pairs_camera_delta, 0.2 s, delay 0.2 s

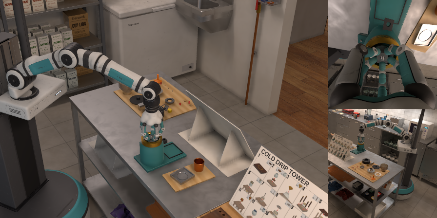R -59 129 2030, -1 84 54, -15 54 -83, 28, tips 0 -21 145, 20 -7 145, 13 18 146, -13 18 146, -21 -7 145. Base. Camera 2146, 1 -84 -54

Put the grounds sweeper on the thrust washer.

position x=+0 y=-1 z=+0 grip=+4 thumb thumb_x=+0 thumb_y=-3 thumb_z=+0 index index_x=+2 index_y=-1 index_z=+0 middle middle_x=+2 middle_y=+2 middle_z=+0 ring ring_x=-1 ring_y=+3 ring_z=+0 little little_x=-2 little_y=-1 little_z=+0
